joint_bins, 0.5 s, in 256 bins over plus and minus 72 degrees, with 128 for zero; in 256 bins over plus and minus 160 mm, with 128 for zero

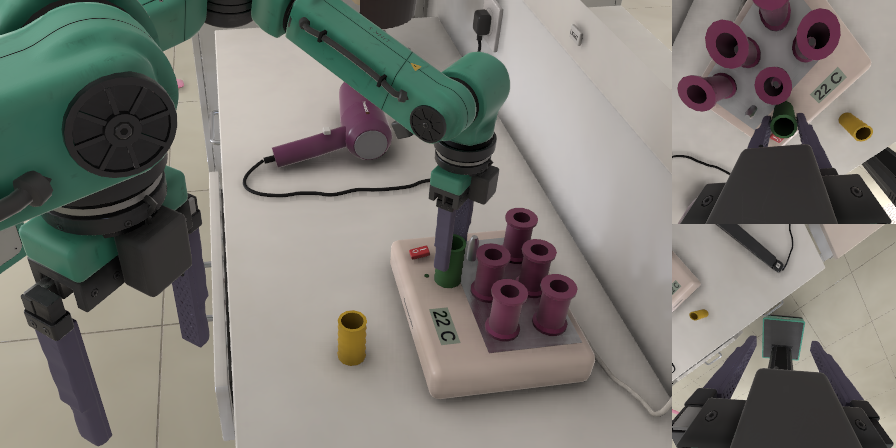R joints 124 17 -99 77 -59 98 -120, 390 19 352, 0 0 -100, 0 -100 0, 80. L joints -35 99 17 93 97 -71 3, 401 503 99, 0 0 -100, -4 -100 0, 36. Torso joints 732. Camera 653 -178 721, -41 66 -63, 85 53 0

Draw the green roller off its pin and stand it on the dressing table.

128 128 128 128 128 128 128 255 145 107 131 139 109 106 132 103 128
